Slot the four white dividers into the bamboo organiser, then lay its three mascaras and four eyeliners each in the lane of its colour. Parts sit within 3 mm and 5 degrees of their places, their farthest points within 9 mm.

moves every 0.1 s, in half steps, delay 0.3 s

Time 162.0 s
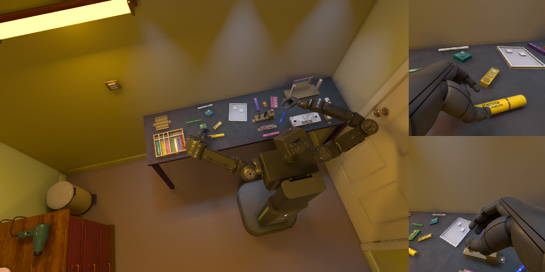C562 R603830476420558484481500598014t513526604i520552605m505552606r491533556l482533550e707817421 L479883458571570508512500401018t513482605i513439605m505464562r491466555l482467550e467796389

hold
hold
L498500498
hold
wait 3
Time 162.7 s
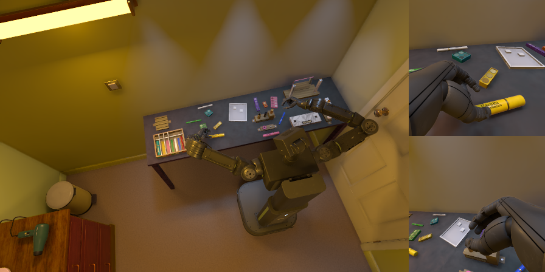C562 R603830476420558484481500598014t513526604i520552605m505552606r491533556l482533550e707817422 L479883458572569508512500401018t513482605i513439605m505464562r491466555l482467550e467796389

L504502498500502500500t500502500i500498500
L506506498502504502500
L506518498i500498500
L504530498e498524514
L502540498500500500500
L500542498
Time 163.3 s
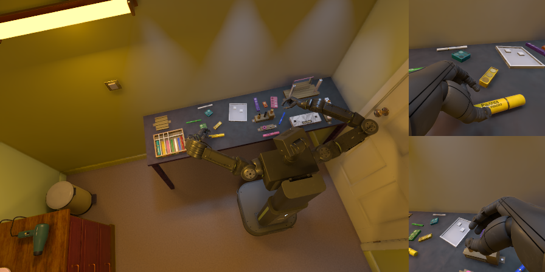C562 R603830476420558484481500598014t513526604i520552605m505552606r491533556l482533550e707817422 L480884458572569508511500401020t513483605i513438605m505464562r491466555l482467550e466797389

L500534498
L500522498
hold
hold
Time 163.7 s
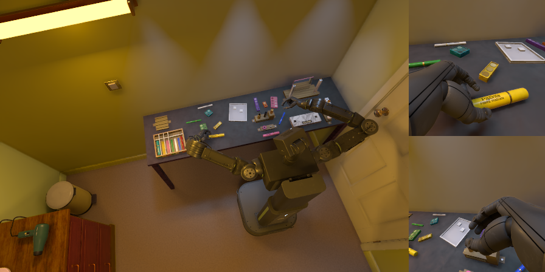C562 R603830476420558484481500598014t513526604i520552605m505552606r491533556l482533550e707817422 L480890458571570507510500401021t513484605i513437605m505464563r491466555l482467550e466801391

hold
hold
Lt500494500i500504500
hold
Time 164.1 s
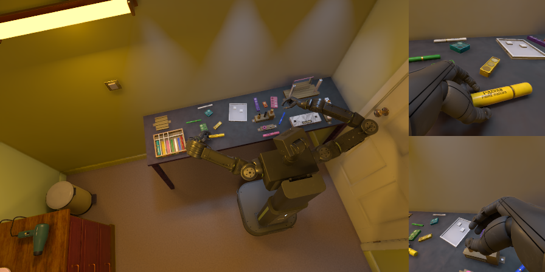C562 R603830476420558484481500598014t513526604i520552605m505552606r491533556l482533550e707817422 L480893458571570508510500401021t513484605i513437605m505464563r491466555l482467550e465804392

Lt500494500i500504500
Lt500495500i500504500
Lt500495500i500504500
Lt500495500i500504500
Lt500499500i500501500
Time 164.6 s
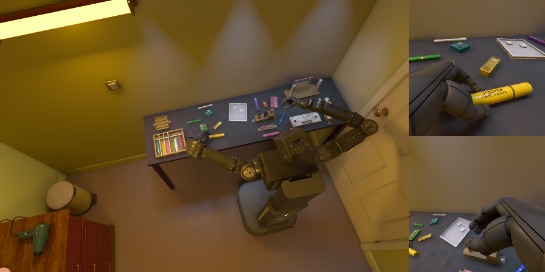C562 R603830476420558484481500598014t513526604i520552605m505552606r491533556l482533550e707817422 L480893458571570508510500401013t513478605i513441605m505464563r491466555l482467550e465804392

Lt500495498i500505498m500500499r500500499l500500499
Lt501490497i501510497m500500497r500500497l500500498
Lt501489496i501511497l501500498
Lt501490497m500500497l501500498
Lm500500497r500500498l501499498
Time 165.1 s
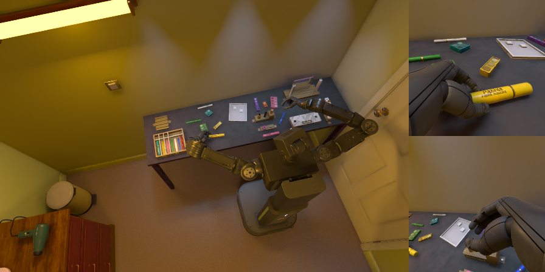C562 R603830476420558484481500598014t513526604i520552605m505552606r491533556l482533550e707817422 L480893458571570508510500401010t513476605i513443605m505464562r491466555l482467550e465804392

L502496498r500500498
L502492498m500500497r500500498l500500498
L500478498
L500460498m500500497r500500498l500500498
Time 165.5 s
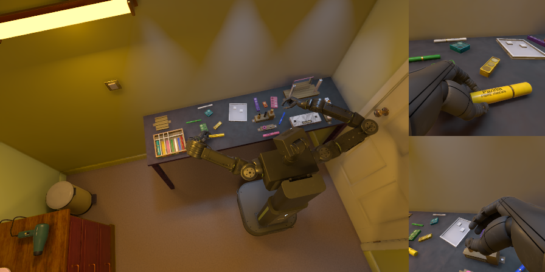C562 R603830476420558484481500598014t513526604i520552605m505552606r491533556l482533550e707817422 L480893458571570508510500401008t513475604i512444605m505464559r491466552l482467547e465804392

L494440496500498500500
L484426492500492500500
L460422483500480500500m500499498r500499498l500499498
L430424471500464500500
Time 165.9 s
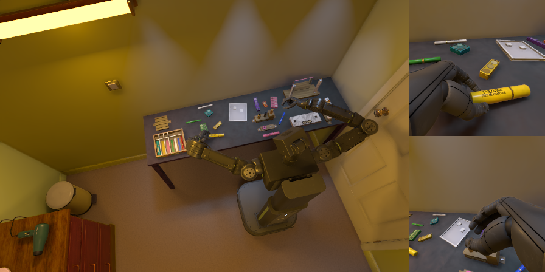C562 R603830476420558484481500598014t513526604i520552605m505552606r491533556l482533550e707817422 L480889458571570508511500401008t513475604i512444605m506463555r492466550l482466545e466800390

L401438460500446500500e501454426
L383456452500434500500e499466422
L373472448500426500500
L371482448500422498500r500499499
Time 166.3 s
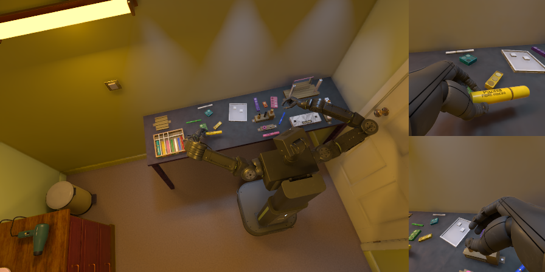C562 R603830476420558484481500598014t513526604i520552605m505552606r491533556l482533550e707817422 L474878456570570515520500402009t513475604i512444605m506463553r492465548l482465543e467792384

L371486448500422500500
L371488448500420500500e495508424
L371488448500420500500e495516426
L371490448500420500500e497516440
